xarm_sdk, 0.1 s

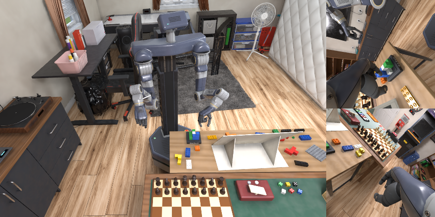R 379 -283 162, 0 0 -100, 100 0 0, 16, tips 15 25 124, 15 69 125, 7 43 74, -10 40 66, -21 39 60. L 447 114 109, 46 -10 -88, 22 98 1, 19, tips 15 -23 125, 15 -70 126, 7 -43 74, -10 -40 66, -21 -39 60. Base. Camera 1274 -323 1021, -76 14 -64, 23 97 -5
right.set_servo_cartesian([379.4, -282.6, 161.8, -179.7, 0.0, 90.0])
right.set_gripper_position(140)
right.move_thumb(14.8, 25.0, 124.4)
right.move_index(14.7, 68.8, 125.0)
right.move_middle(6.6, 42.9, 74.3)
right.move_ring(-9.8, 40.3, 65.9)
right.move_little(-21.5, 38.9, 59.8)
left.set_servo_cartesian([447.1, 114.4, 108.9, 179.6, 27.8, 167.1])
left.set_gripper_position(164)
left.move_thumb(14.9, -23.1, 124.5)
left.move_index(15.3, -70.0, 125.9)
left.move_middle(6.7, -43.2, 73.9)
left.move_ring(-9.9, -39.8, 66.4)
left.move_little(-21.3, -39.0, 59.6)
base.move(0.0, 0.0, 0.0)

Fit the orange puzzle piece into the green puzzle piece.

right.set_servo_cartesian([379.6, -282.6, 161.8, -179.7, 0.1, 90.0])
right.set_gripper_position(143)
right.move_thumb(14.9, 24.8, 124.4)
right.move_index(14.5, 68.5, 125.0)
right.move_middle(6.6, 43.1, 74.6)
right.move_little(-21.4, 38.9, 59.7)
left.set_servo_cartesian([457.5, 162.7, 110.3, 179.5, 35.2, 169.0])
left.set_gripper_position(167)
left.move_thumb(15.0, -22.6, 124.5)
left.move_index(15.2, -70.1, 125.9)
left.move_middle(6.7, -43.2, 74.0)
left.move_ring(-10.0, -39.7, 66.4)
left.move_little(-21.0, -39.0, 59.6)
base.move(-0.1, 0.1, 0.0)
